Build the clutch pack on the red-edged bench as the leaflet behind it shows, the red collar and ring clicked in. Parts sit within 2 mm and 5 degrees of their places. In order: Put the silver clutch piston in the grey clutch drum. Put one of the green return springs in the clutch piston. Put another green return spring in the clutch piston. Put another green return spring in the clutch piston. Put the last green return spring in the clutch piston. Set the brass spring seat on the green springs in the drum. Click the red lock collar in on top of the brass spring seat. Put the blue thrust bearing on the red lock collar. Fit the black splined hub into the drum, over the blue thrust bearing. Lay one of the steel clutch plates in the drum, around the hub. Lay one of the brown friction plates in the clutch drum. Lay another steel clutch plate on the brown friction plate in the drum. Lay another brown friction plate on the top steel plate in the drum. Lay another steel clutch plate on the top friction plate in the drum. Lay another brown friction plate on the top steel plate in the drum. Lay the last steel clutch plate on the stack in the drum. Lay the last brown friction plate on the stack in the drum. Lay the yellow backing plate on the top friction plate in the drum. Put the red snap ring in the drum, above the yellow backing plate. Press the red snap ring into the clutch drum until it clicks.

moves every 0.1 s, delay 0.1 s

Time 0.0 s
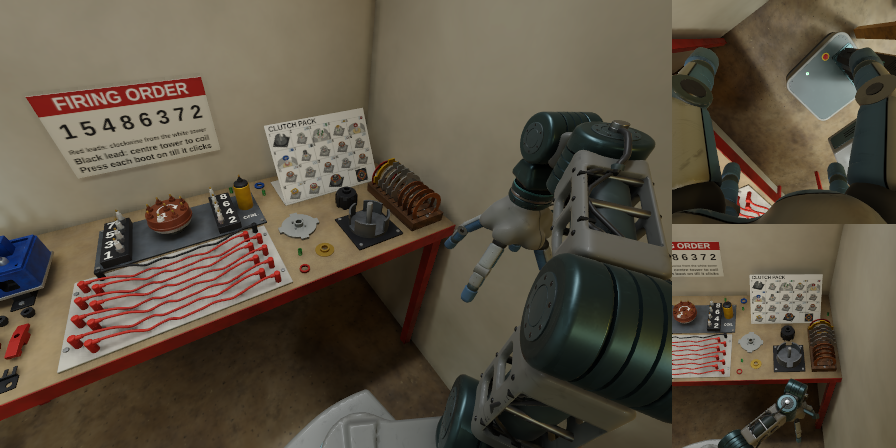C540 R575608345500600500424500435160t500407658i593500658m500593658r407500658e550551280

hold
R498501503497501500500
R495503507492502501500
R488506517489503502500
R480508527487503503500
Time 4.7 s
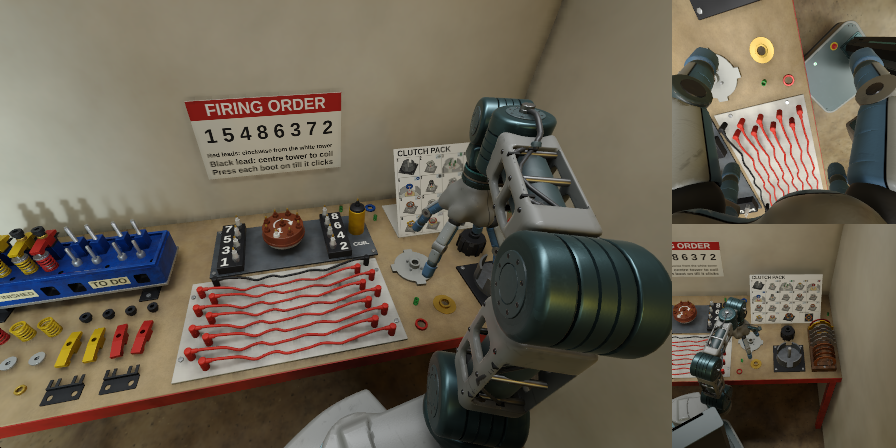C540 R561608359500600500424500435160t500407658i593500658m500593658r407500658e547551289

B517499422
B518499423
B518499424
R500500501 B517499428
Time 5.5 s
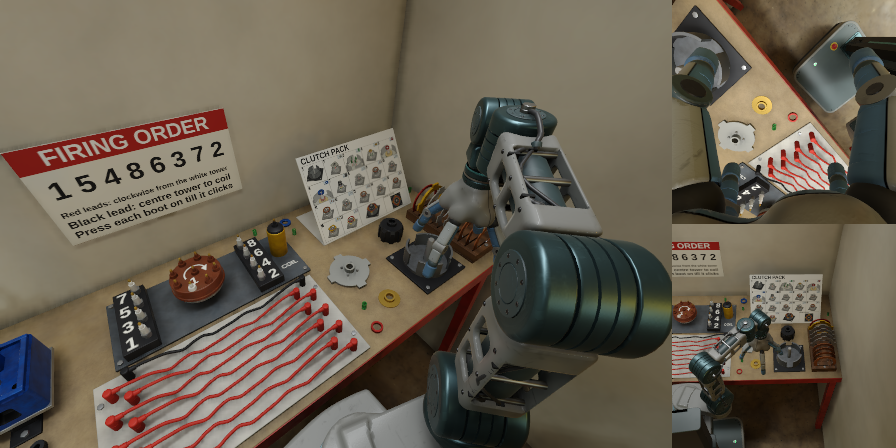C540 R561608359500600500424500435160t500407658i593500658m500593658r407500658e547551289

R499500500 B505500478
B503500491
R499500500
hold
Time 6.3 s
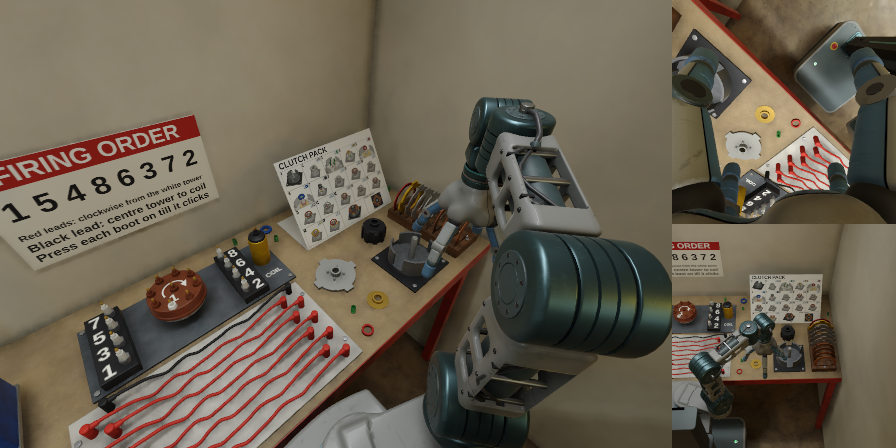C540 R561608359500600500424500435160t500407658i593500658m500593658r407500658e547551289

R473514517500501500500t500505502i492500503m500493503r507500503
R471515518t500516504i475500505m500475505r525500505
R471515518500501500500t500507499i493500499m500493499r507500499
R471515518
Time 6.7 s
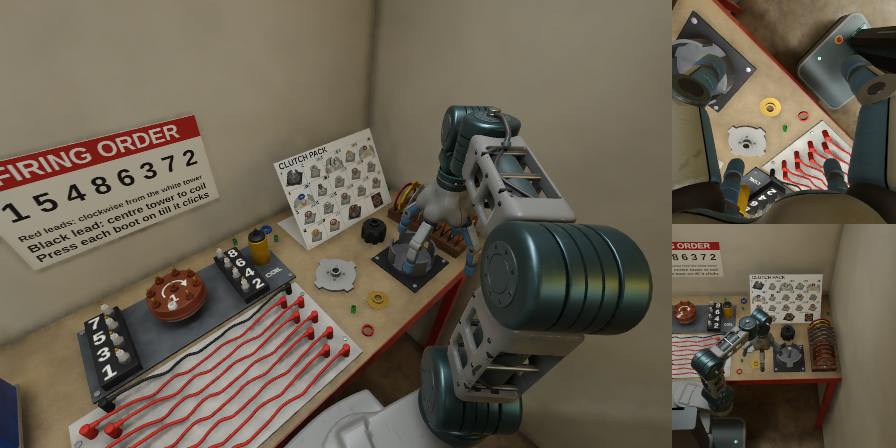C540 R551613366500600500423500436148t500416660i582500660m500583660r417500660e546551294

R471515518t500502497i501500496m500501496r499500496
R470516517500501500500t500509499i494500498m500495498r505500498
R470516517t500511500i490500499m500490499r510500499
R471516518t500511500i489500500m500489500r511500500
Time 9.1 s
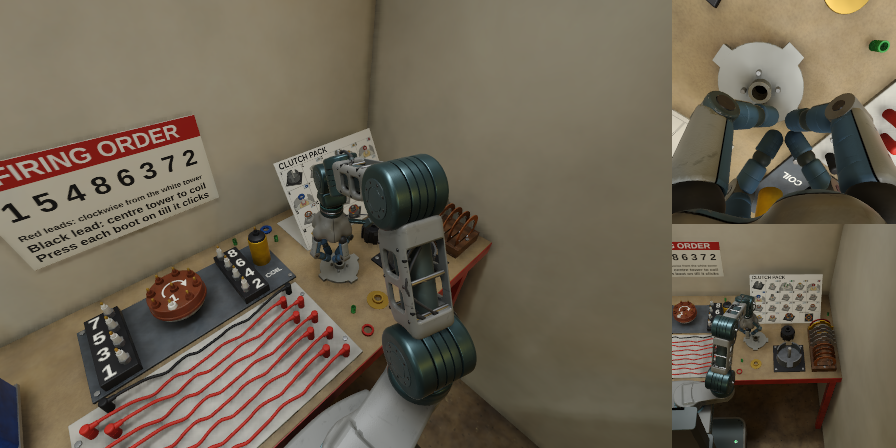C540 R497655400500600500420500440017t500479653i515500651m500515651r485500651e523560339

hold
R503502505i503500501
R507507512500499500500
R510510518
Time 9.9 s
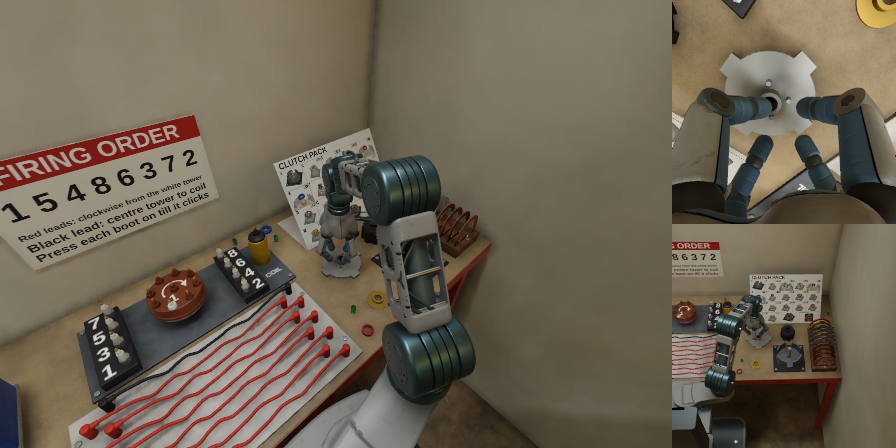C540 R503659408500600500421500439043t500469657i531500657m500531657r469500657e524564346

R504519506
R500518501
R499514500
R500509500
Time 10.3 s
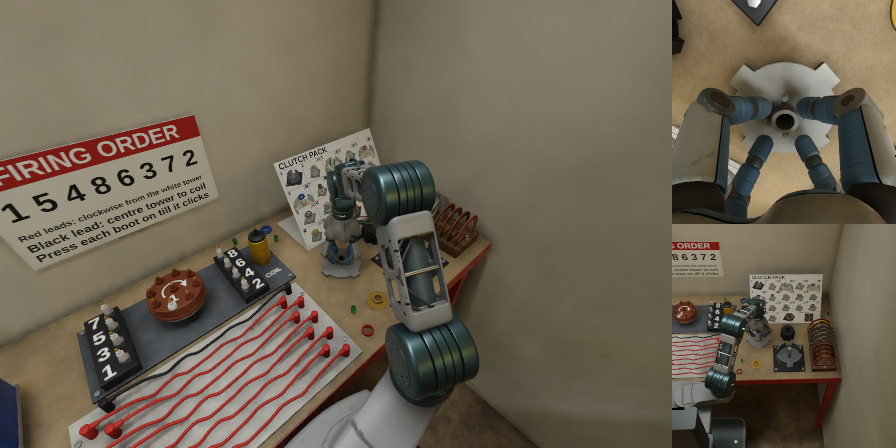C540 R505667412500600500421500438043t500469657i531500657m500531657r469500657e524568351

hold
hold
Rt500501500
Rt500505500i496500500m500496500r504500500
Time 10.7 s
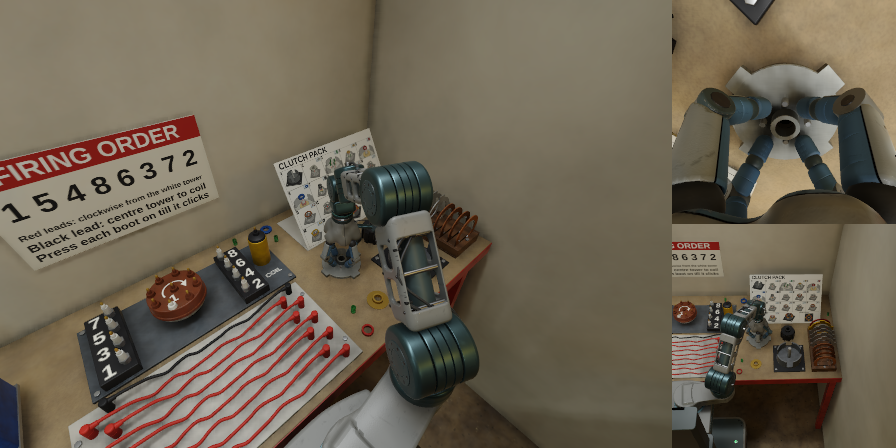C540 R505669412500600500421500438043t500469657i531500657m500531657r469500657e523569352

hold
Rt500505500i496500500
Rt500505500i496500500m500496500r504500500
Rt500505500i496500500m500496500r504500500
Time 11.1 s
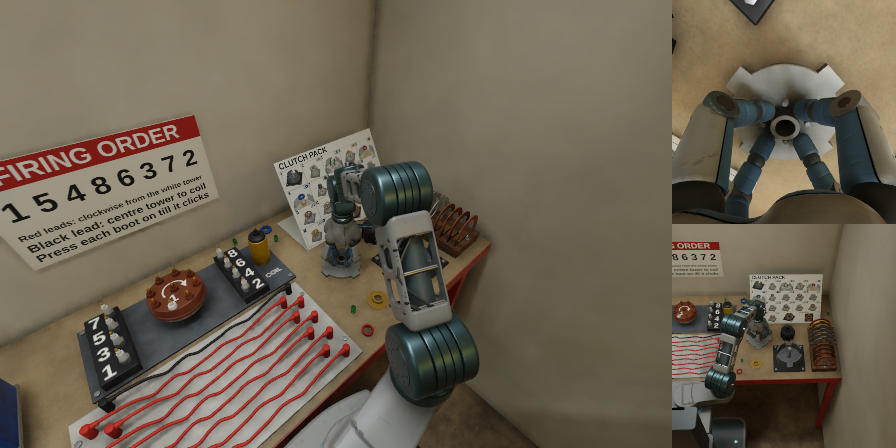C540 R505669412500600500421500438034t500474657i527500657m500527657r473500657e523569352

Rt500505500i496500500
Rt500499500i501500500m500496500r504500500
Rt500499500i501500500m500501501r504500501
Rm500501500
Rt500502500i499500500m500499500r500500499
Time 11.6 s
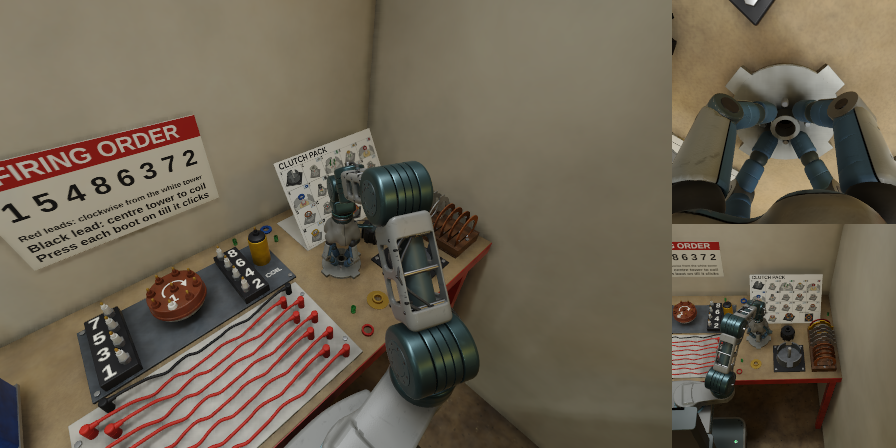C540 R505669412500600500421500438029t500476658i526500658m500524658r477500657e523569352

Rt500509496i487500495m500487494r511500494
Rt500513494i481500492m500481491r517500491
Rt500513494i481500491m500481491r518500491
Rt500514493i478500489m500478489r520500489
Rt500516492i475500486m500475486r523500487
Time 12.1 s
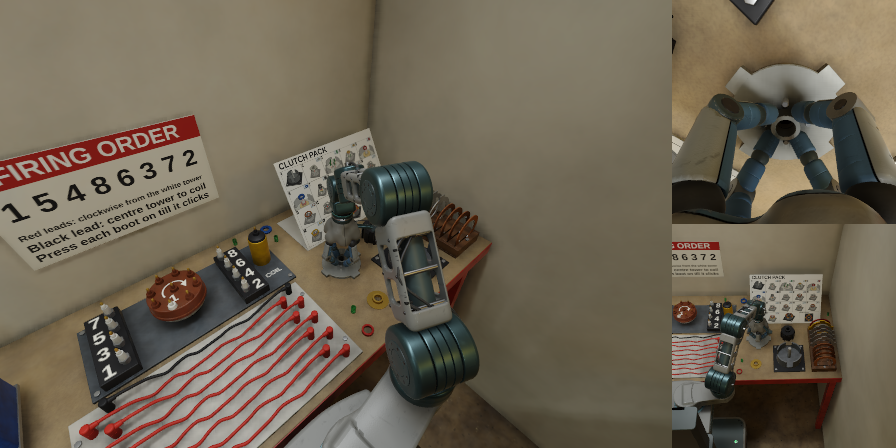C540 R505670412500600500421500438024t500479657i524500657m500523657r480500656e523569352

Ri474500486m500474486r524500487
Rt500516491i473500485r524500486
Rt500517491m500473485
Ri472500484r525500485
R500498500t500517491m500472484
Rt500518491i471500483m500471483r526500485
Rt500518490i470500482r526500484
Ri469500482m500470482r527500484
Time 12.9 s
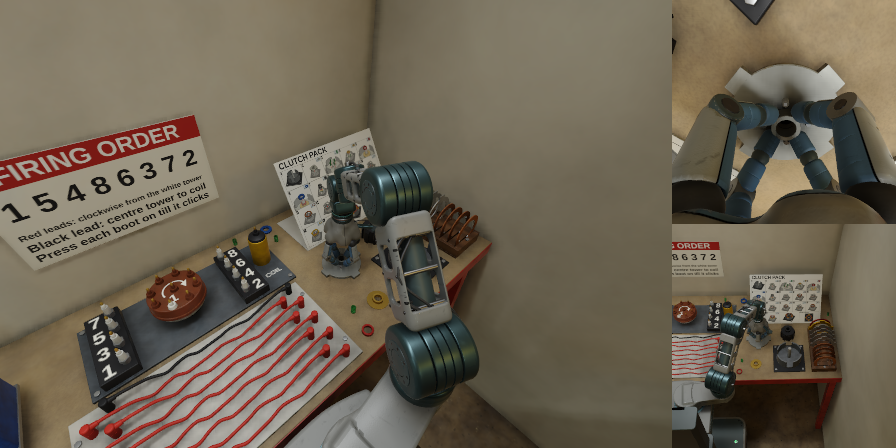C540 R505669412500600500421500438024t500479656i524500657m500522657r480500656e523569352

Rt500519489i469500481m500469481r528500483
R500497500i468500480m500468480
R501488500t500520489i467500480r529500482
R505477500500499500500i466500479m500467479
R513467500t500520489i466500478m500466478r530500481
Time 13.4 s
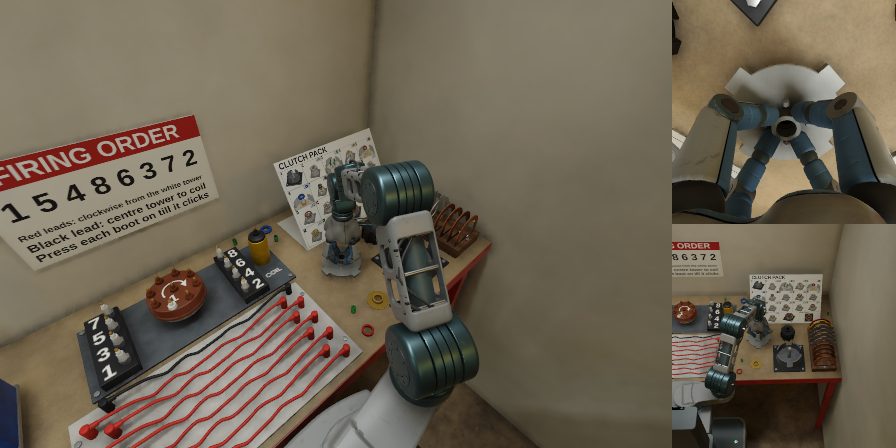C540 R505666412500600500421500438024t500480656i524500657m500523657r481500656e524568351

R522462501t500521488i465500477m500465477r531500480
R531463502
R537467503500499500500
R542470503
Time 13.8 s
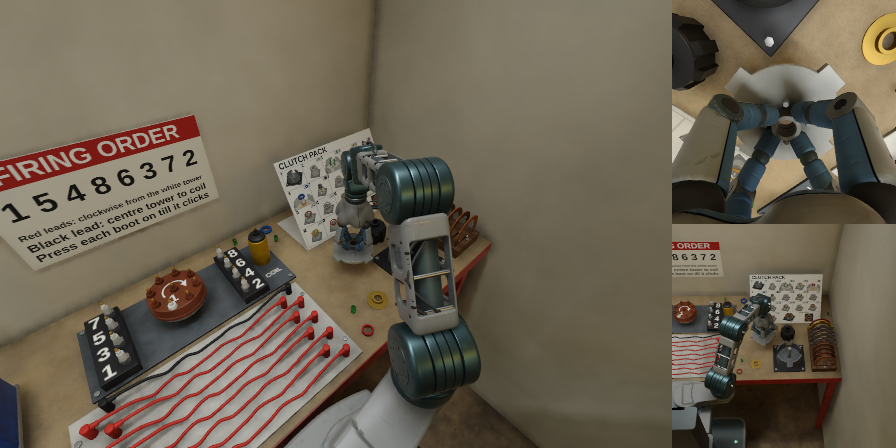C540 R515652412500600500422500438023t500480656i524500657m500522657r481500656e529563346

R543472503
R543474503500499500500
R544475504
R545477503
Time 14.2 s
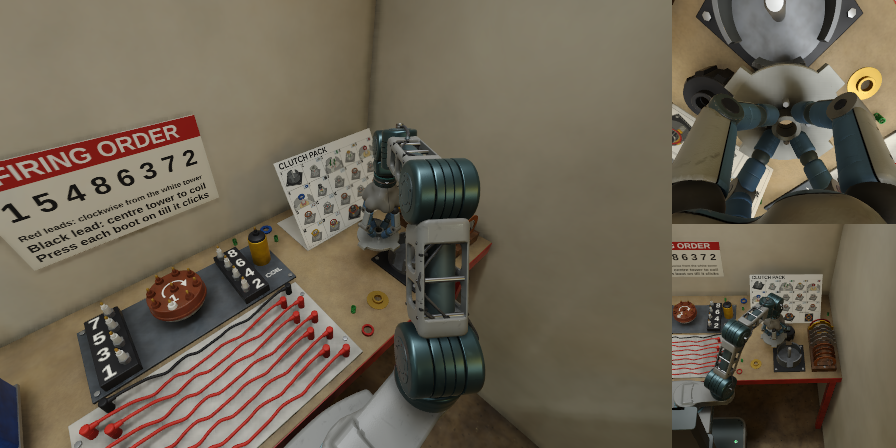C540 R534640413499600501423500436023t500480656i524500657m500522657r481500656e536562342

R545482503500499499500r530501481
R543492503
R537503503
R523511502e513509504
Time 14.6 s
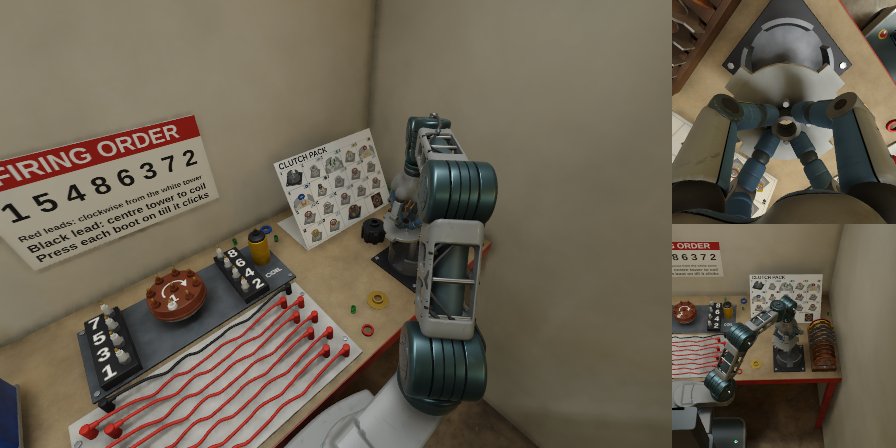C540 R552635415500600501423500436023t500480656i524500657m500522657r481500656e543562342

R510514501500500500500e508507503
R503509500
Rt500520489i464501476r530501481
hold
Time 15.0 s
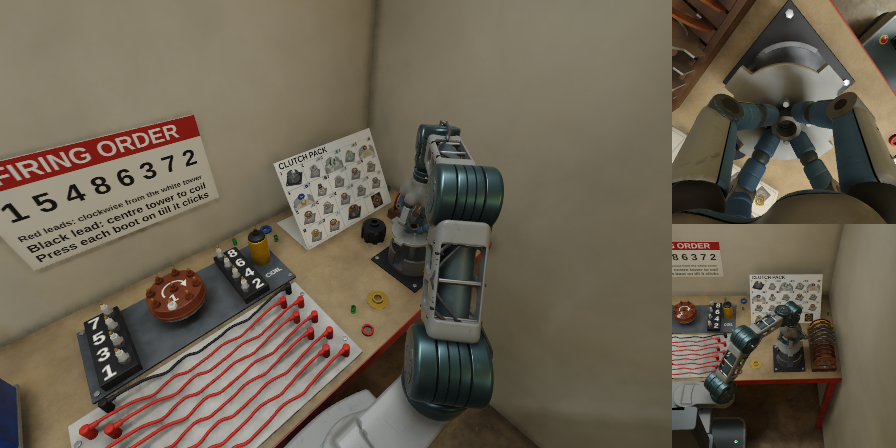C540 R557640415500600500424500436024t500480656i524500657m500522657r481500656e547565344

hold
R503501496499500500500
R506504494498501501500
R506509494498502501500
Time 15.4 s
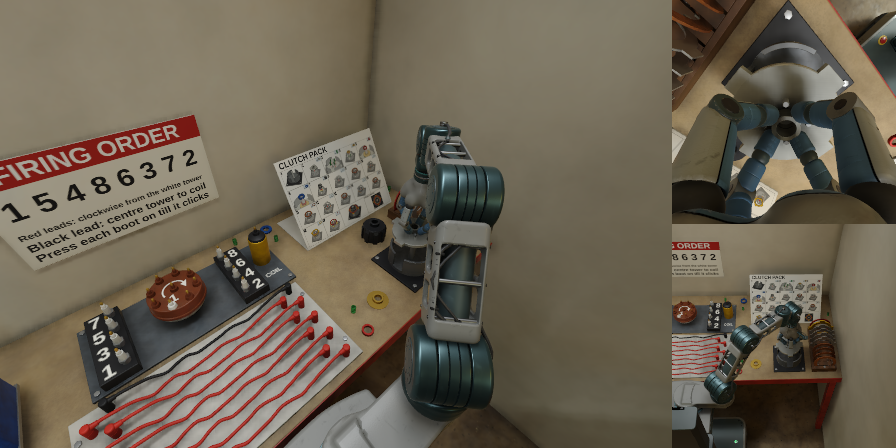C540 R558640414500600500423499436024t500480656i524500657m500522657r481500656e547565343

R503513497i464501476r530501482
R501515499499500500500i464501476r529501482
R500514500
R500516499i464501476r530501481
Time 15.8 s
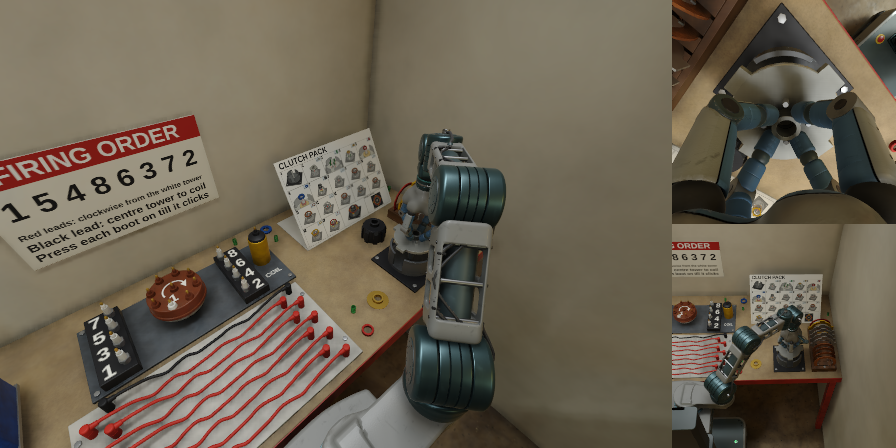C540 R559646413499600498423498437024t500480656i524500657m500522657r481500656e549566344

R500516499i464501476r530501481
R500515499i464501476r529501482
R499515499i464501476m500464476r529501482
R499516499i464501476r529501482
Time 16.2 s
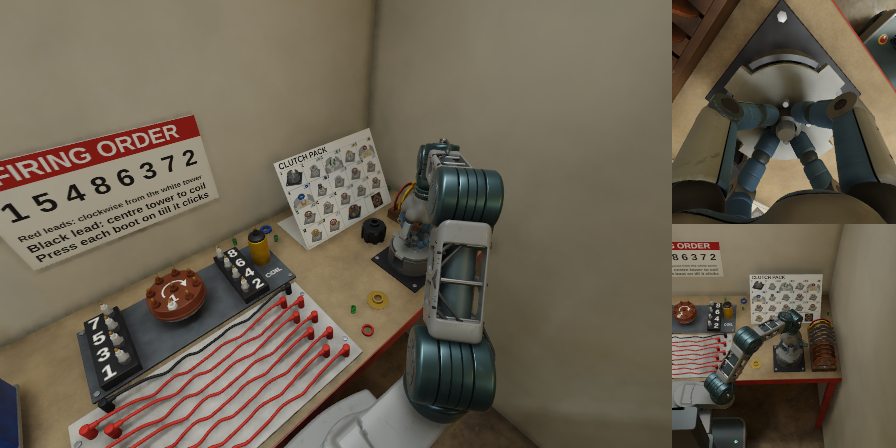C540 R559653413499600498423498437024t500480656i524500657m500522657r481500656e549567346

R499516500i464501476r529501482
R499516499i464501476r529501482
R500515499i464501476r529501482
R500513499i464501476r529501482
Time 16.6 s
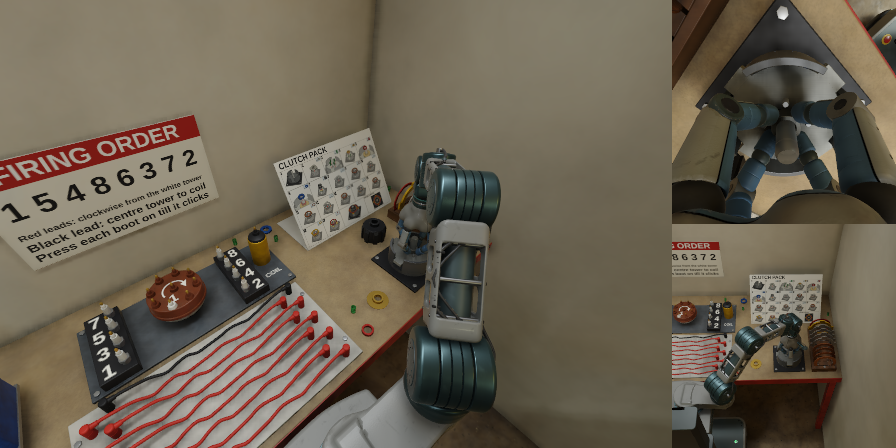C540 R559660413499600498423498437024t500480656i524500657m500522657r481500656e549569347

R499511499i464501475r529502482
R499507499i464501475r529502482
Ri464501475r529502482
Ri464501476r529502482
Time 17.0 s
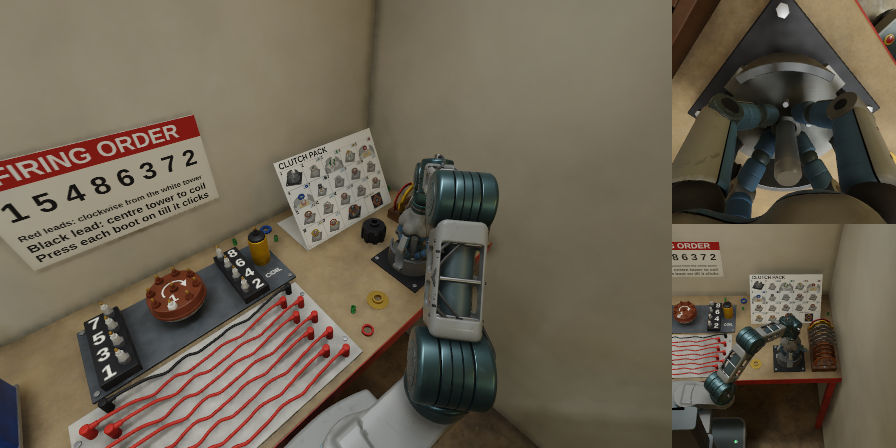C540 R559664413499600498423498437024t500480656i524500657m500522657r480500656e550570349

Ri464502476r529502482
R500499500i464502476r529502482
Ri464502476r529502482
Rt500520490i464502476r529502483
Ri464502476r529502483
R500500500t500517491i468501480m500469480r525502485
Rt500507497i486501494m500486494r511501495
Rt500499500i501500500m500501500r499500500
Rt500497500i503500500m500503500r497500500
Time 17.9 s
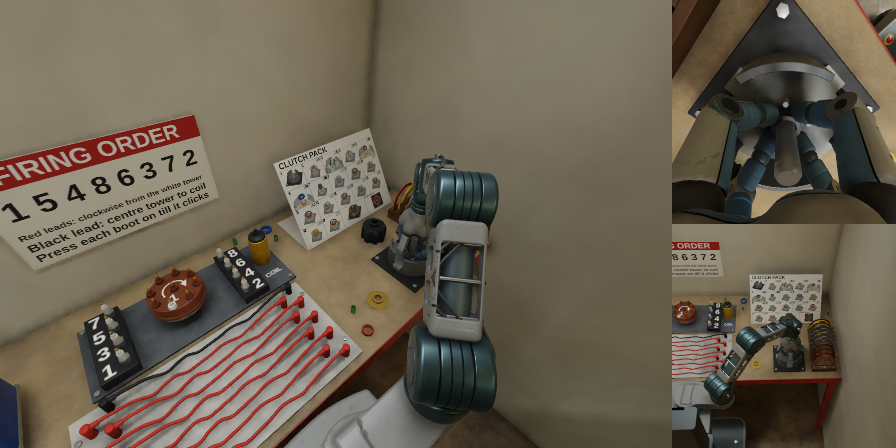C540 R559664413499600498423498437025t500479656i524500657m500523657r480500656e550571349

Rt500496500i504500500m500505500r495500500
Rt500493500i506500500m500506500r492500500
Rt500493501i506500500m500506500r492500501
Ri502500500m500503500
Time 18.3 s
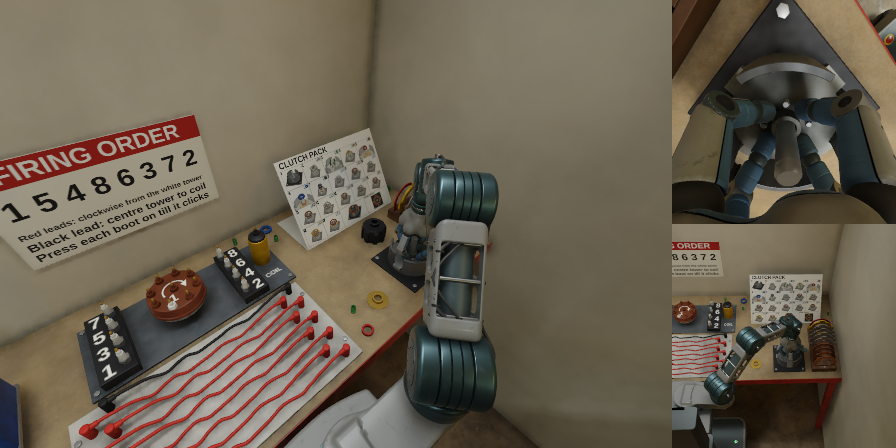C540 R559664413499600498423498437036t500474656i529500657m500528657r474500657e550571349

R500499500t500496501
R500490500t500497501
R499478499t500500501i497500500m500497500r502500500
R498464499t500504499i494500498m500494498r507500498
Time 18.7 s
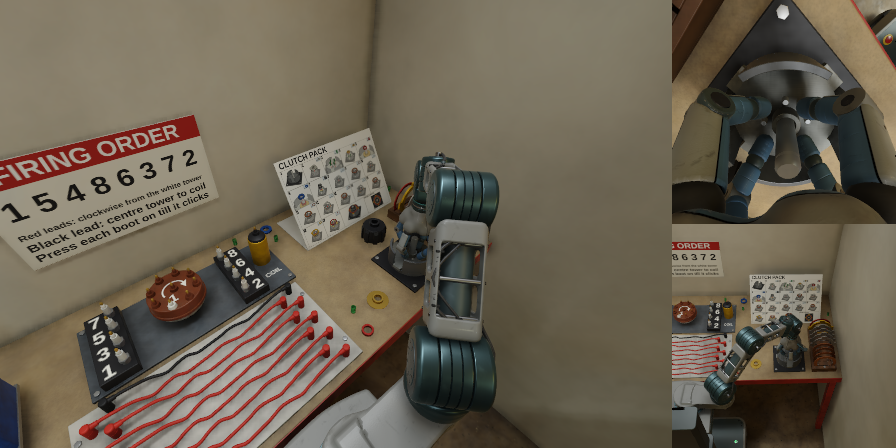C540 R559661413499600498423498437043t500469658i530500657m500530657r470500657e549570348

R495454500501499501500t500503500i499500500m500499500r502500500
R482456501502495503500t500508497i491500496m500491496r510500496
R466466501503492504500t500501500i501500501m500501501r498500501
R453477502504490505500t500499500
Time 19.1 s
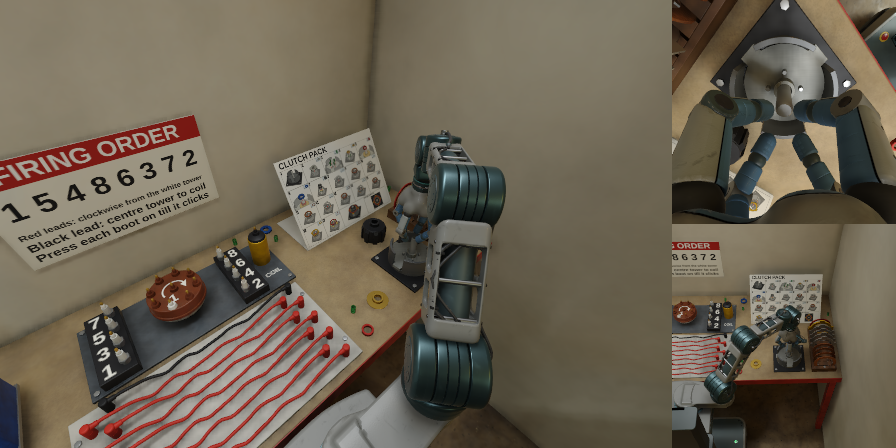C540 R554644413496600500426497433031t500474656i525500655m500525655r476500656e548565344

R448485503504489506500
R447489505504489506500
R447491506504490506500
R446492506504490506500
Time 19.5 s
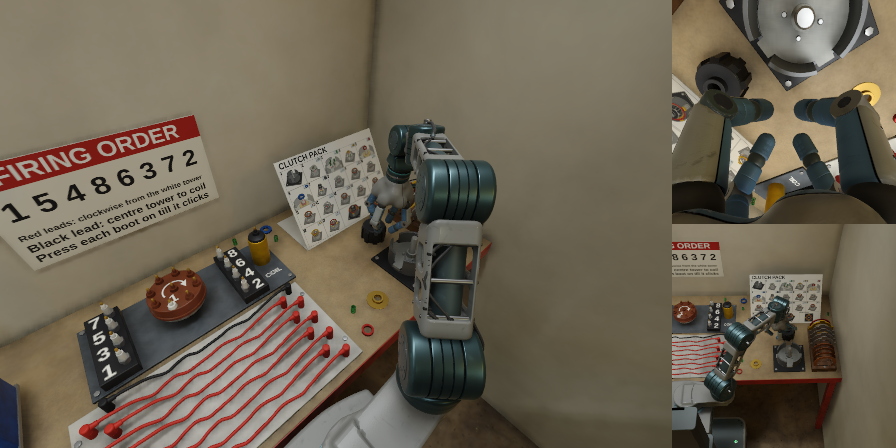C540 R532637416489599505437497422036t500472657i528500657m500527657r472500657e542561341

R446493506504490506500
R446494508504490506500
R446495508504490505500
R446495508504490505500
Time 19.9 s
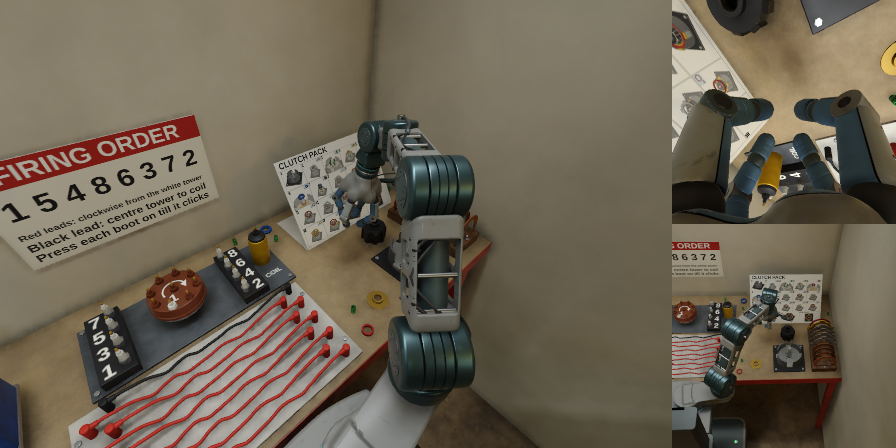C540 R509634419480598509450498414037t500472657i528500657m500528657r472500657e535561344

R446496507504491505500
R447497508504491505500e483507514
R447498508503491505500
R447498509503492505500
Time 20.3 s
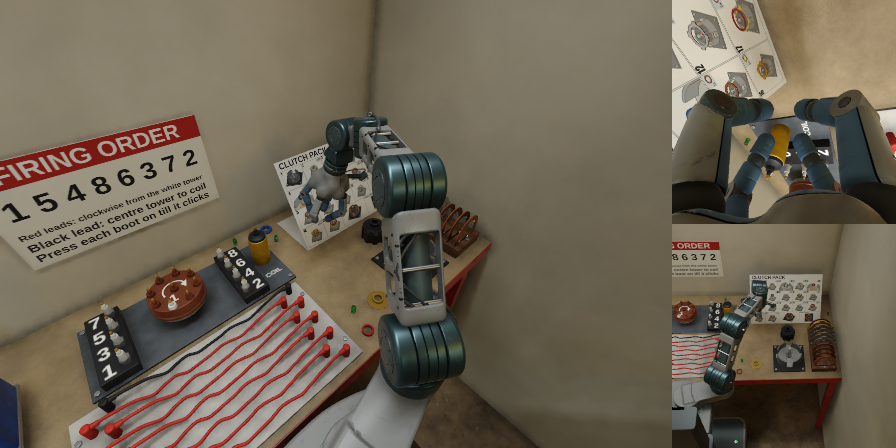C540 R486633423473596511462500407037t500472657i528500657m500528657r472500657e527563349

R445499509504492505500
R446500509504492505500
R447501508504492505500
R447503508504492505500
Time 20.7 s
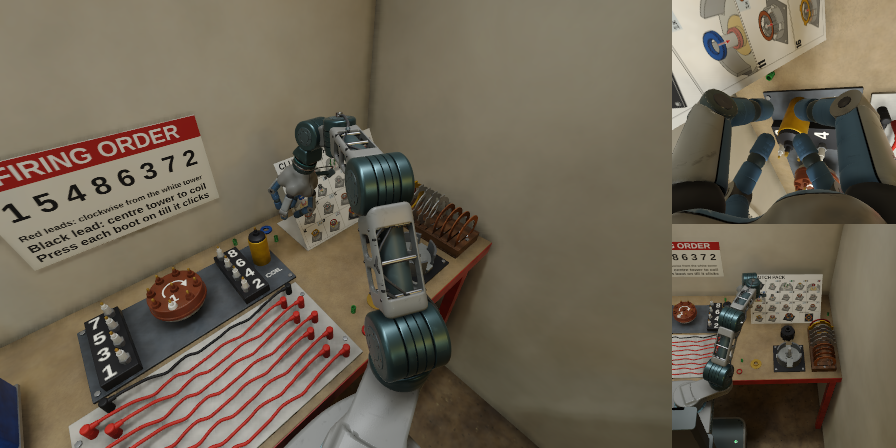C540 R463632427465593512473502404037t500472657i528500657m500528657r472500657e517567356

R446504508504492505500
R446505508503492504500
R447507509503493504500
R448510508503493504500
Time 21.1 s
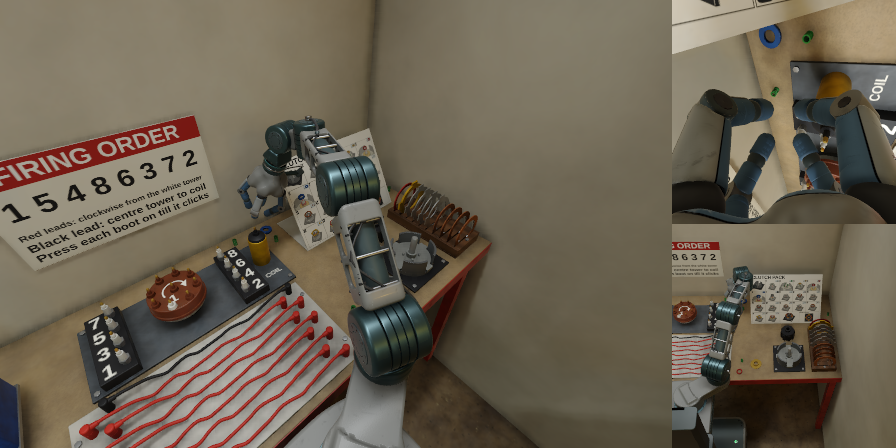C540 R440634430458590511485506401037t500472657i528500657m500528657r472500657e504572363

R451511506503494504500
R461511505503495503500
R472510503503496502500
R485506502
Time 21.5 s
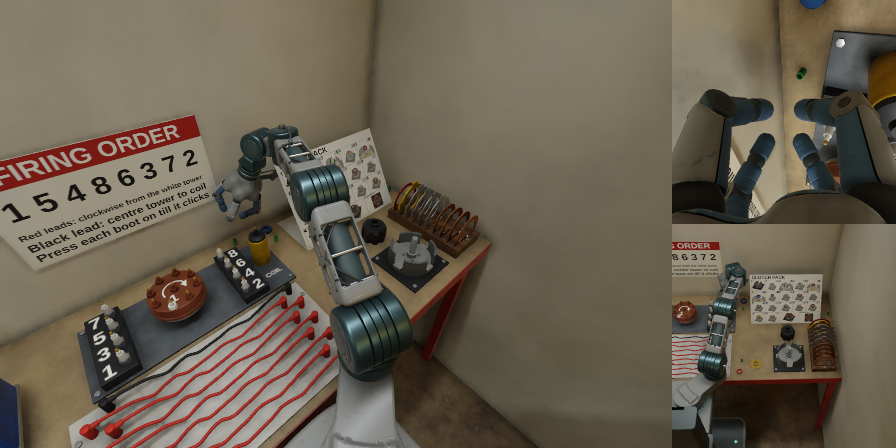C540 R421639433453588511493509401037t500472657i528500657m500528657r472500657e492580369

hold
R500500501500500501500
hold
hold
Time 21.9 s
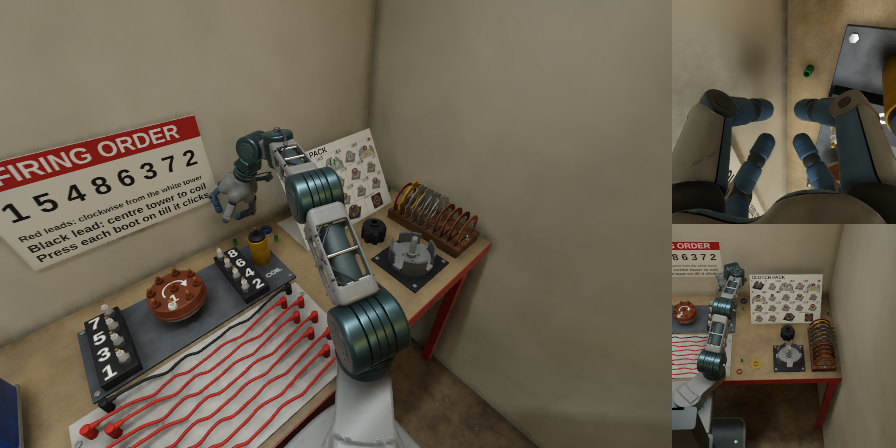C540 R418640434452587511494510401037t500472657i528500657m500528657r472500657e489582370

R494510497500503499500
R489521496500505499500
R488532497500507498500
R490536500500508497500
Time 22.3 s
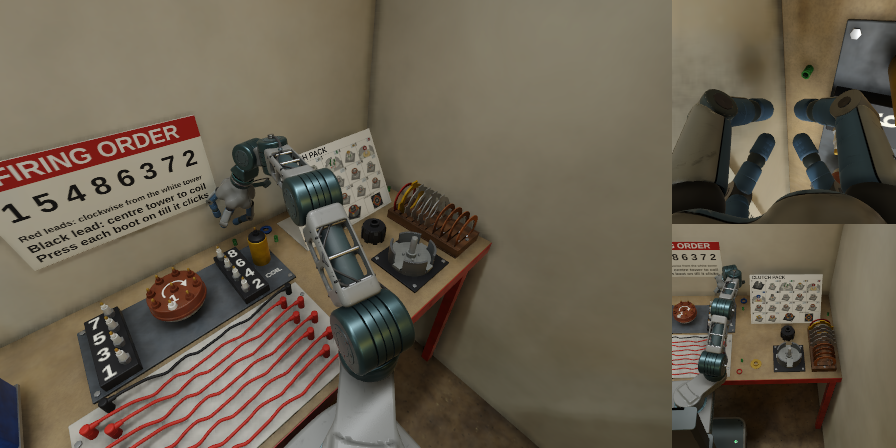C540 R416646433453587513490509401037t500472657i528500657m500528657r472500657e488582369

R493531502500506498500e492513500
R496522504500503499500e495513503
R500512504
hold
